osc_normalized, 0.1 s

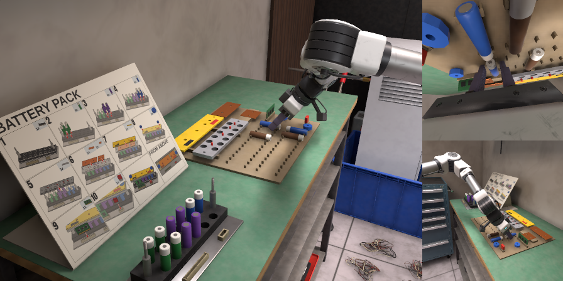R 745 -235 26, 58 -7 -81, 10 99 -1, 31. Base. Camera 503 918 557, 33 -83 -45, -93 -37 0

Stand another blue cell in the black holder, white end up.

[0.000, 0.000, 0.000, 0.000, 0.000, 0.000, 0.84, 0.000, 0.000, 0.000]
